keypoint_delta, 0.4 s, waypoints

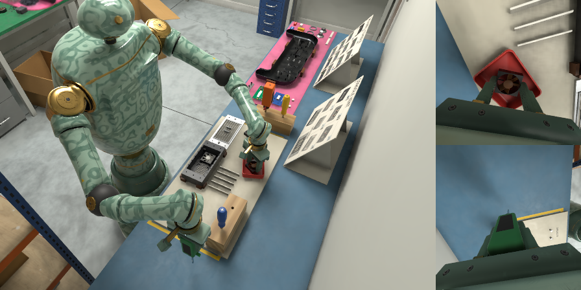R -73 866 377, -1 100 0, -88 -1 47, 42. L 156 1021 786, 0 100 -1, -56 0 83, 49. Base. Camera 1057, 0 75 66, 100 -1 0

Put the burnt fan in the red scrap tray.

R500499500491500505509500496 L500500500491499511508499486 B500500500
